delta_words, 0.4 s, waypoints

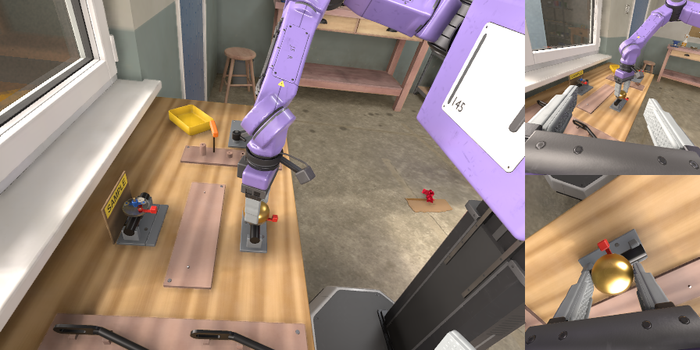R 36 449 446, 0 100 0, -31 0 -95, 57. L 140 243 71, -43 11 90, 90 5 43, 94. Camera 1272, 7 63 78, 99 -11 0

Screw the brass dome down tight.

R up 1 cw 57 close 6 L right 0
